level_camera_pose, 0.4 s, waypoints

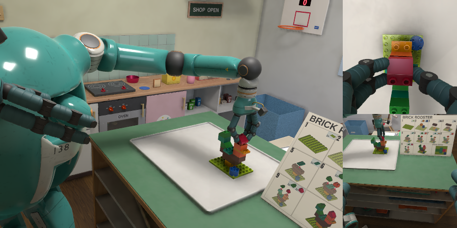R -152 178 424, 69 46 56, 64 -2 -77, 126, tips 0 -75 146, 12 74 147, -12 74 147. L 263 453 949, 4 100 1, -85 4 -53, 25, tips 0 22 144, 12 -21 146, -12 -20 146. Base. Camera 591, 2 38 93, 100 -6 0
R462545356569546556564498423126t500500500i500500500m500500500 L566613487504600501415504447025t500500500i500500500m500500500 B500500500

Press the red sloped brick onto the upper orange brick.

L566614487504600501415504447011t500473487i500522491m500524491
